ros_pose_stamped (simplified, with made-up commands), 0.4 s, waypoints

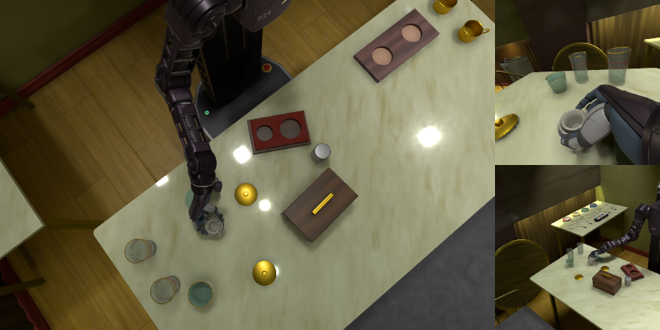R 410 -443 51, 77 4 -63, 2 -100 -3, 32, tips 12 8 105, 12 68 106, 5 37 53, -9 36 47, -18 35 43. Base. Camera 485 -356 1043, -15 11 -98, 62 79 -1
pose: {position: {x: 0.4104, y: -0.4432, z: 0.0509}, orientation: {x: -0.903, y: -0.002, z: -0.429, w: 0.020}}
gripper: {position: 0.0316}
thumb: {thumb_x: 0.0123, thumb_y: 0.0084, thumb_z: 0.1046}
index: {index_x: 0.0124, index_y: 0.0678, index_z: 0.1056}
middle: {middle_x: 0.0054, middle_y: 0.0373, middle_z: 0.0530}
ring: {ring_x: -0.0088, ring_y: 0.0356, ring_z: 0.0468}
little: {little_x: -0.0183, little_y: 0.0349, little_z: 0.0425}
base: {forward: 0.0000, left: 0.0000, turn_left: 0.000}

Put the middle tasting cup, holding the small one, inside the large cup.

pose: {position: {x: 0.4108, y: -0.4432, z: 0.0507}, orientation: {x: -0.903, y: -0.002, z: -0.428, w: 0.020}}
gripper: {position: 0.0501}
thumb: {thumb_x: 0.0123, thumb_y: -0.0028, thumb_z: 0.1046}
index: {index_x: 0.0124, index_y: 0.0809, index_z: 0.1056}
middle: {middle_x: 0.0054, middle_y: 0.0371, middle_z: 0.0588}
ring: {ring_x: -0.0088, ring_y: 0.0341, ring_z: 0.0515}
little: {little_x: -0.0183, little_y: 0.0332, little_z: 0.0468}
base: {forward: 0.0000, left: -0.0001, turn_left: 0.000}
